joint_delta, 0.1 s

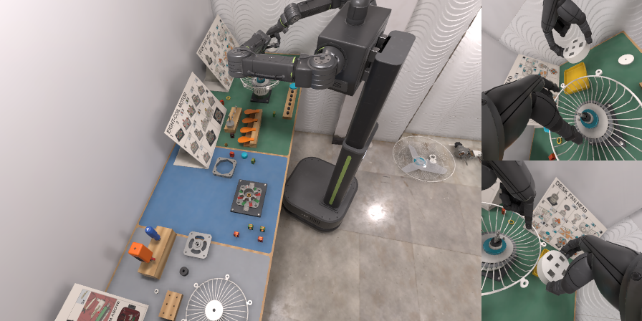R joints 60 62 -72 119 45 -64 52, 511 -220 258, 1 0 -100, 98 17 1, 52, tips 13 6 105, 20 73 105, 5 70 105, -8 36 47, -18 35 43. L joints 87 16 -104 96 57 -48 51, 506 -83 239, -1 1 -100, -71 70 2, 60, tips 13 11 103, 13 -88 104, 5 -37 63, -8 -33 55, -18 -33 50. Torso joints 861. Base. Camera -174 972 1127, 38 -43 -82, -83 -55 -9

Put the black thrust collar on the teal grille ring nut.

R503481497499501498488486t501519498i499489499m500493499r500500500l500500500 L499533495529500518480485t500487497i500511497m500500500r500499499l500500500 B500500500
